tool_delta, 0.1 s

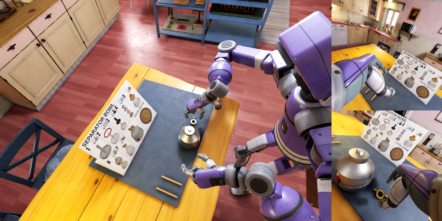R 81 878 523, -2 99 -14, -99 0 10, 38, tips 15 11 124, 15 83 125, 7 43 74, -10 40 66. L 39 648 204, -40 62 67, 85 -1 52, 33, tips 16 -14 124, 15 -80 126, 6 -44 74, -10 -40 66. Base. Camera 1874, -7 84 55, 100 8 0

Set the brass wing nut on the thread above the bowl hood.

R500500521501499499495t500504500i500496500m500500499r500500500 L500500500500500500501t500500500i500501500m500500500r500500500 B500500500
